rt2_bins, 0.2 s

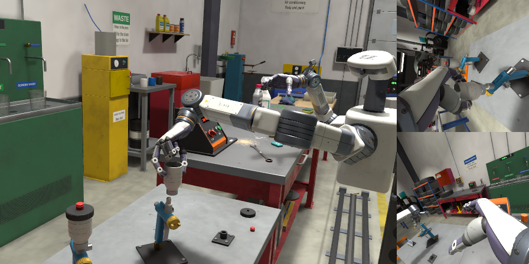R 452 -77 470, -1 90 -43, 94 16 31, 96, tips 15 -12 123, 21 106 124, 4 106 125, -13 107 122, -28 104 102. L 476 662 292, -45 28 -85, -54 -84 1, 45, tips 15 -17 124, 24 -77 125, 7 -77 125, -10 -42 56, -22 -41 51. Base. Camera -90 1501 654, 49 -84 -24, -86 -51 5

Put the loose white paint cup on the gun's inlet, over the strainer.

0 128 128 128 128 128 128 0 128 128 128 128 128 128 128 128 128 128 128 128 128 128 128 132 132 127 131 132 130 176 128 128 128 128 128 128 128 128 128 128 128 128 128 128 128 128 128 128
